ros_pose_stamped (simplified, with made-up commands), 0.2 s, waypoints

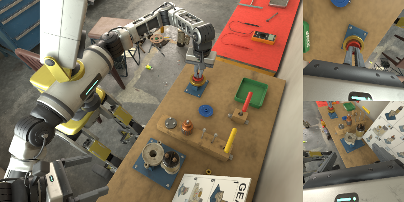R 313 -243 216, 47 67 -58, 88 -40 25, 110. L 418 312 90, 0 0 -100, -99 -11 0, 9. Base. Camera 559 -257 731, -34 46 -82, 88 46 -11
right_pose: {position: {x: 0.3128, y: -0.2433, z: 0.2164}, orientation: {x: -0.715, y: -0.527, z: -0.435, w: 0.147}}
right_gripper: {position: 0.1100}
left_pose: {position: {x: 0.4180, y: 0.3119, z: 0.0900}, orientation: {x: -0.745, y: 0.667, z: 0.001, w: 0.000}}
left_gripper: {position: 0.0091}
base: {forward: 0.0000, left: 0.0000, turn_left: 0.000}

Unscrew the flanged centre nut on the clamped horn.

right_pose: {position: {x: 0.3127, y: -0.2430, z: 0.2164}, orientation: {x: -0.715, y: -0.527, z: -0.435, w: 0.147}}
left_pose: {position: {x: 0.4180, y: 0.3112, z: 0.0891}, orientation: {x: -0.882, y: 0.471, z: 0.001, w: 0.000}}
left_gripper: {position: 0.0001}
base: {forward: -0.0001, left: 0.0000, turn_left: 0.000}
